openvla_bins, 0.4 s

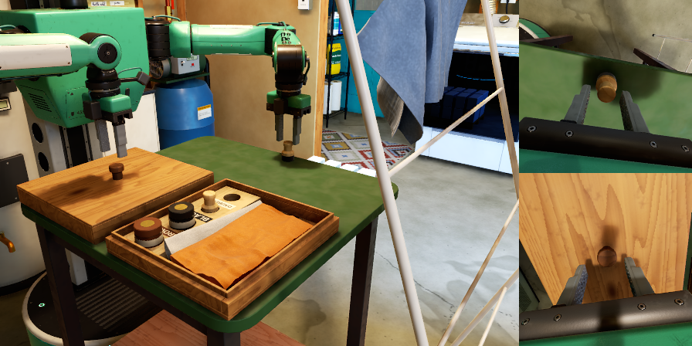R -322 -53 971, 2 92 39, 78 23 -58, 52. L 76 -94 1187, 1 92 39, 79 24 -57, 42. Base. Camera 435, -1 -92 -39

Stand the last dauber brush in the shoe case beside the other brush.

128 128 128 128 128 128 122 129 135 130 128 128 129 0 128 128 128
